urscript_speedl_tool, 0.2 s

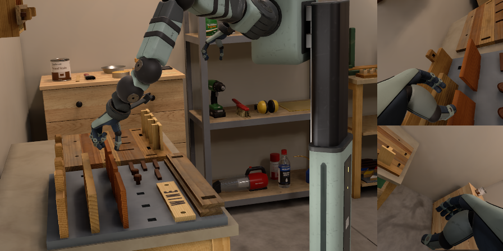R 92 265 2349, -1 100 0, -96 -1 29, 50, tips 13 8 105, 18 71 106, 3 71 105, -10 72 102. L -239 394 1474, 1 99 15, 90 5 -43, 35, tips 13 -15 104, 20 -63 106, 5 -64 105, -8 -34 55. Base. Camera 540, -1 23 97, 100 5 0

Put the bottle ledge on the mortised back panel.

speedl(in_tool([0.000, 0.000, 0.000, 0.00, 0.00, 0.00]), a=5) # right
rq_move(96) # right
set_thumb([0.000, 0.000, 0.000]) # right
set_index([0.000, 0.000, 0.000]) # right
set_middle([0.000, 0.000, 0.000]) # right
set_ring([0.000, 0.000, 0.000]) # right
speedl(in_tool([-0.227, 0.026, -0.031, 0.14, 0.19, -1.17]), a=5) # left
rq_move(143) # left
set_thumb([0.000, 0.000, 0.000]) # left
set_index([0.000, 0.000, 0.000]) # left
set_middle([0.000, 0.000, 0.000]) # left
set_ring([0.000, 0.000, 0.000]) # left
set_base([0.000, 0.000, 0.00])
